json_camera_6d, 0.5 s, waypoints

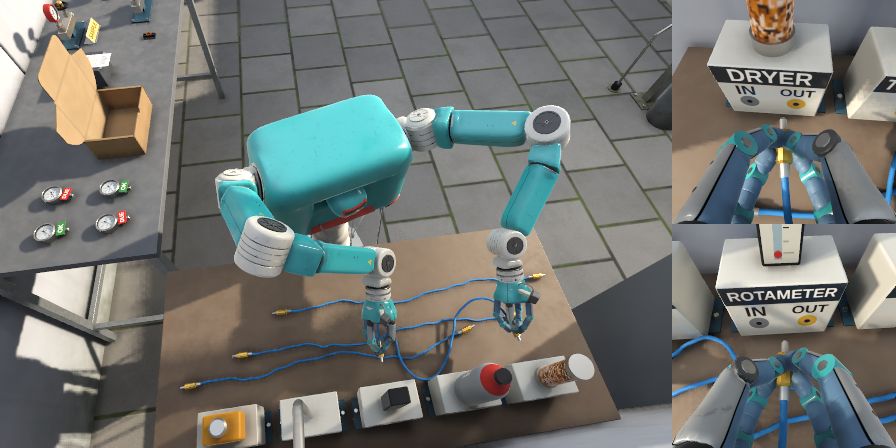R 108 299 915, 7 99 13, -74 -4 67, 6, tips 0 -3 122, 7 0 123, 0 16 122, -16 0 122. L 440 255 929, 17 98 13, -60 21 -77, 7, tips 0 5 122, 6 0 123, 0 -16 122, -16 0 122. Base. Camera 1036, 0 -49 -87
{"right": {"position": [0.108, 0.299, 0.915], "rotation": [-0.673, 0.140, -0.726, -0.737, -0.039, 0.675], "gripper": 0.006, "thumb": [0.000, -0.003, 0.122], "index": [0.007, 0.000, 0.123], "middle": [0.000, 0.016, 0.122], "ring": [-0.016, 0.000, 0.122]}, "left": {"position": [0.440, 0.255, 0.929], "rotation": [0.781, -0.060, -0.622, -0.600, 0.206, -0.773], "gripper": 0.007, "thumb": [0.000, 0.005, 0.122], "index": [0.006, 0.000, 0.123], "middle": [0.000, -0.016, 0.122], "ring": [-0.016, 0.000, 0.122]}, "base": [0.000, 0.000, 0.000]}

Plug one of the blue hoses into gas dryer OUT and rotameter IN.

{"right": {"position": [0.135, 0.327, 0.948], "rotation": [-0.640, 0.179, -0.748, -0.758, 0.013, 0.652], "gripper": 0.000, "thumb": [0.000, 0.008, 0.115], "index": [-0.010, 0.000, 0.112], "middle": [0.002, -0.001, 0.113], "ring": [-0.003, 0.002, 0.115]}, "left": {"position": [0.430, 0.287, 0.960], "rotation": [0.758, -0.006, -0.652, -0.642, 0.165, -0.749], "gripper": 0.000, "thumb": [0.000, -0.004, 0.116], "index": [-0.011, 0.000, 0.112], "middle": [-0.002, -0.001, 0.115], "ring": [-0.001, 0.002, 0.114]}, "base": [0.000, 0.000, 0.000]}
